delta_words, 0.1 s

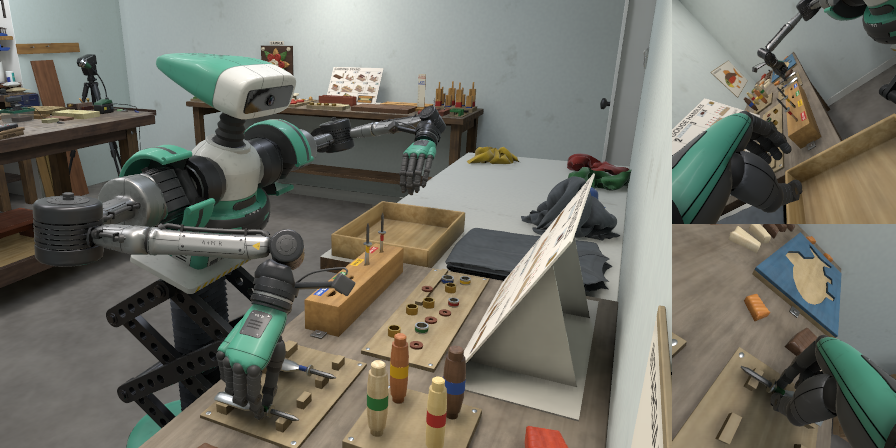R -105 496 680, 0 100 0, -45 0 -89, 0, tips 15 36 124, 16 56 126, 7 44 73, -10 41 65, -21 39 58. L 182 375 1399, -13 94 -32, 35 34 87, 34, tips 15 -22 125, 21 -71 125, 4 -71 126, -12 -72 122, -27 -74 109. Base. Camera 524, 0 32 95, 100 0 0

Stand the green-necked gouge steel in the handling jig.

R up 5 away 1t500502500i501497500m500500499r500500498l500500499 L right 0 close 1t500500500i500500500m500500500l500500500
